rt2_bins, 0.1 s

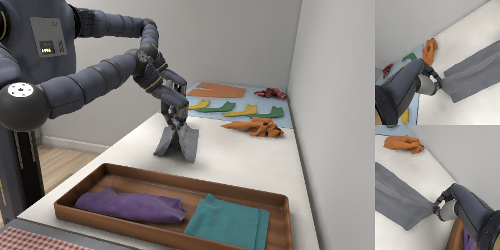R 537 0 110, 3 4 -100, 95 30 4, 0, tips 16 40 122, 16 56 124, 7 45 63, -10 43 56, -22 42 51. L 458 251 110, 6 -4 -100, -97 -23 -5, 0, tips 17 -41 123, 16 -55 124, 7 -45 63, -10 -43 56, -22 -42 51. Base. Camera 780 -745 401, -25 91 -34, 96 28 4

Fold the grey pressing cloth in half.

0 138 131 138 129 127 136 255 128 128 128 128 128 128 128 128 128 128 128 128 128 128 128 130 127 138 127 126 133 255 128 128 128 128 128 128 128 128 128 128 128 128 128 128 128 128 128 128
